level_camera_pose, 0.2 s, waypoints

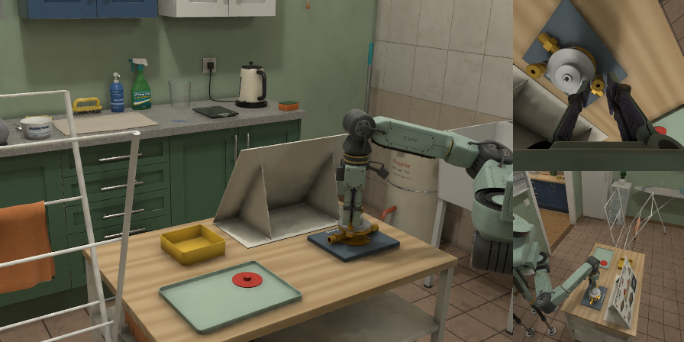R 264 578 1391, 0 100 1, -16 1 -99, 28. Base. Camera 681, 1 31 95, 100 -3 0
R566644598500600501484501401028 B500500500

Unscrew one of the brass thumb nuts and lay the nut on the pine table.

R566644598500600501478501403036
